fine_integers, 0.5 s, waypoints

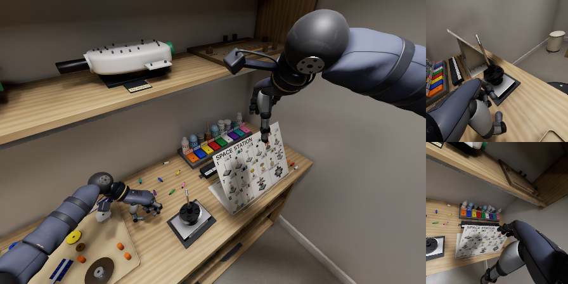R 493 -129 527, 0 0 -100, 100 0 0, 96, tips 15 -12 123, 21 106 124, 4 106 125, -13 107 122, -28 104 102. L 465 231 113, -30 -12 -95, -34 94 -1, 17, tips 17 -24 106, 17 -69 107, 6 -43 75, -10 -40 67, -21 -39 60. Base. Head -2 41. Camera 135 -3 775, 76 -3 -65, -3 -100 0
49292,-12929,52735,-22208,-22206,-2,9600,1494,-1202,12307,2111,10563,12425,395,10632,12533,-1254,10667,12163,-2814,10435,10223,46456,23056,11264,4788,-27779,913,1678,1683,-2437,10614,1703,-6893,10749,634,-4338,7464,-1002,-4016,6656,-2139,-3852,5953,0,0,0,-343,7103

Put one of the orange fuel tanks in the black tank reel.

49260,-12906,52751,-22214,-22211,-2,9600,1492,-1200,12307,2112,10562,12425,393,10631,12533,-1256,10666,12164,-2815,10434,10224,40614,34601,5945,824,-29006,121,1616,1683,-2528,10610,1705,-6884,10752,635,-4342,7478,-1006,-4026,6674,-2112,-3843,5942,23,1,4,-343,7103
